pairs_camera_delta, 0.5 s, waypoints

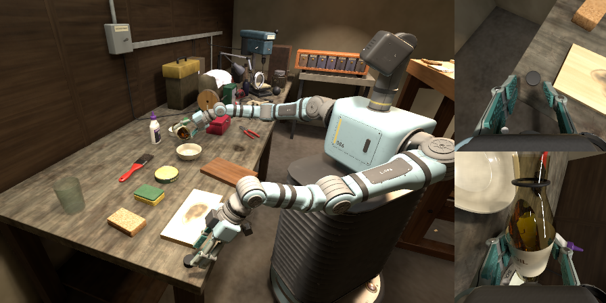R -236 -95 1232, -86 49 13, -48 -71 -51, 62. L -75 273 659, -57 76 32, -18 -49 85, 50. Camera 614, 3 -87 -49

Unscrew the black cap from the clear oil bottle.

R: position x=+1 y=-4 z=-2 rotation rx=+4.7 ry=-0.9 rz=+2.1 grip=-10 | L: position x=+18 y=-58 z=-30 rotation rx=+0.1 ry=+0.1 rz=-0.1
